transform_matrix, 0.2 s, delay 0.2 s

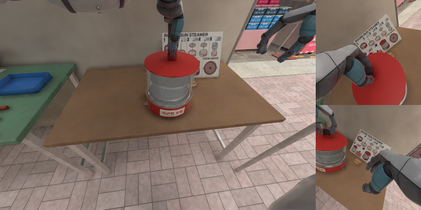R 496 -580 317, 1 17 -98, 100 -8 0, 54, tips 21 21 153, 34 95 155, 9 96 154. L 682 -266 304, -2 0 -100, -88 47 1, 32, tips 22 -32 153, 33 -84 154, 9 -84 154. Base. Camera 252 -29 490, 64 -26 -73, -37 -93 0
right matrix: 0.078 0.997 0.010 0.496 0.982 -0.079 0.174 -0.580 0.174 -0.003 -0.985 0.317; gripper: 0.054; thumb: 0.021 0.021 0.153; index: 0.034 0.095 0.155; middle: 0.009 0.096 0.154
left matrix: -0.465 -0.885 -0.018 0.682 -0.885 0.466 -0.003 -0.266 0.011 0.014 -1.000 0.304; gripper: 0.032; thumb: 0.022 -0.032 0.153; index: 0.033 -0.084 0.154; middle: 0.009 -0.084 0.154
base: 0.000 0.000 0.000

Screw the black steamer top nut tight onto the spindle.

right matrix: 0.078 0.997 0.011 0.496 0.982 -0.079 0.174 -0.581 0.175 -0.003 -0.985 0.317; gripper: 0.055; thumb: 0.021 0.020 0.153; index: 0.034 0.096 0.155
left matrix: 0.401 -0.916 0.002 0.683 -0.916 -0.401 0.006 -0.268 -0.005 -0.004 -1.000 0.306; thumb: 0.021 -0.032 0.153; middle: 0.009 -0.085 0.154
